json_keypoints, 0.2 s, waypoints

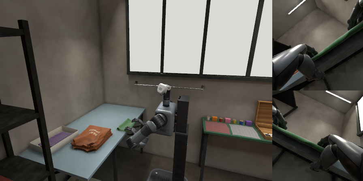R 481 -233 784, 90 27 -34, 36 0 93, 56, tips 17 11 124, 27 83 125, 6 85 125, -16 83 121. L 482 -44 781, 94 -5 -34, -34 0 -94, 55, tips 17 -13 124, 27 -84 125, 6 -85 124, -16 -84 121. Base. Camera -167 1368 1680, 35 -90 -26, -93 -36 -1
{"right": {"points": [373.5, -265.3, 825.0, 467.9, -232.8, 748.3, 494.9, -232.6, 819.5], "thumb": [17.1, 11.5, 123.8], "index": [26.9, 83.5, 124.9], "middle": [5.6, 84.7, 125.0], "ring": [-15.8, 82.7, 121.0]}, "left": {"points": [369.7, -38.1, 822.5, 469.4, -44.6, 746.0, 495.2, -44.4, 816.9], "thumb": [17.2, -12.6, 123.9], "index": [27.0, -84.4, 124.8], "middle": [5.6, -84.7, 124.4], "ring": [-15.9, -83.9, 120.9]}, "base": [0.0, 0.0, 0.000]}

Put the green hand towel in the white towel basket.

{"right": {"points": [367.3, -266.3, 826.5, 463.2, -233.8, 753.1, 487.7, -233.5, 818.6], "thumb": [17.1, 15.5, 123.8], "index": [27.0, 80.3, 124.9], "middle": [5.6, 82.7, 125.0], "ring": [-15.8, 78.7, 121.0]}, "left": {"points": [363.7, -38.3, 823.3, 465.1, -44.4, 751.5, 487.6, -44.5, 813.2], "thumb": [17.1, -15.6, 123.9], "index": [27.0, -80.4, 124.8], "middle": [5.6, -80.3, 124.3], "ring": [-15.9, -78.9, 120.9]}}
